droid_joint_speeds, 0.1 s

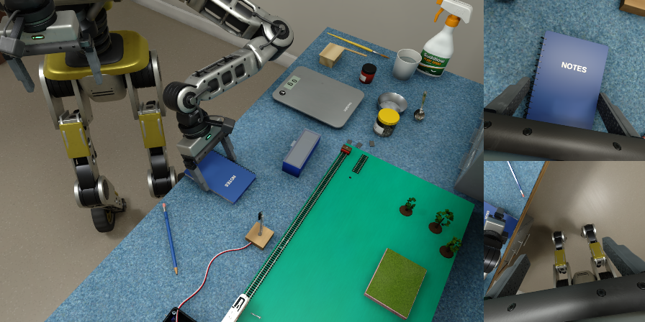R joints 121 11 -93 98 -59 89 -94, 341 26 300, 0 0 -100, 0 -100 0, 110. L joints 32 57 -54 124 34 -97 100, 384 290 19, 29 29 -91, 71 -71 0, 99. Torso joints 397. Camera 935 239 770, -60 12 -79, 18 98 1

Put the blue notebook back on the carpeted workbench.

[0.00, 0.00, 0.00, -0.01, 0.00, 0.00, 0.00, 0.00, -0.01, 0.01, -0.01, 0.00, -0.01, 0.02, 0.00, 0.19, -0.001]
